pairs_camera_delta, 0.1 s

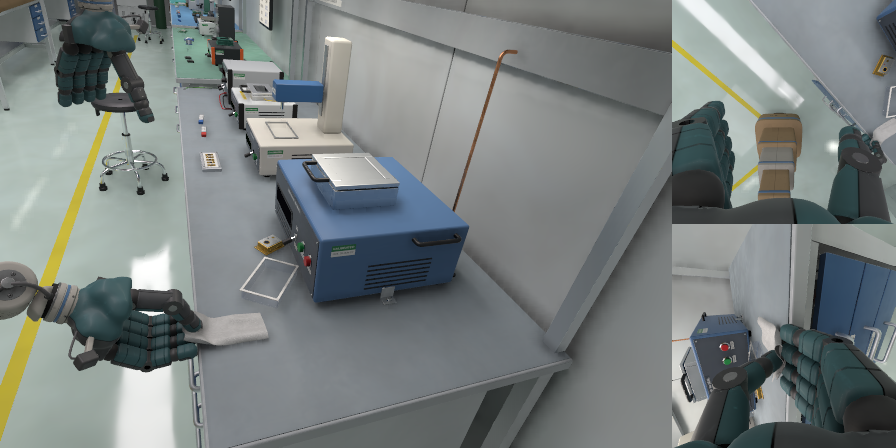R -274 189 725, 76 35 55, -56 78 28, 0, tips 0 -15 181, 43 5 184, 14 5 184, -14 5 184, -43 5 184. L -487 -266 880, -12 85 52, 90 31 -31, 156, tips 0 97 180, 43 -93 183, 14 -93 183, -14 -93 183, -43 -93 183. Camera 1388, 11 -85 -52

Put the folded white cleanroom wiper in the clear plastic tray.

R: position x=+4 y=-3 z=-1 rotation rx=-1.1 ry=-1.7 rz=+2.5 thumb thumb_x=+0 thumb_y=+22 thumb_z=-11 index index_x=+0 index_y=-10 index_z=-5 middle middle_x=+0 middle_y=-10 middle_z=-5 ring ring_x=+0 ring_y=-10 ring_z=-5 little little_x=+0 little_y=-9 little_z=-5 | L: position x=+0 y=+0 z=+0
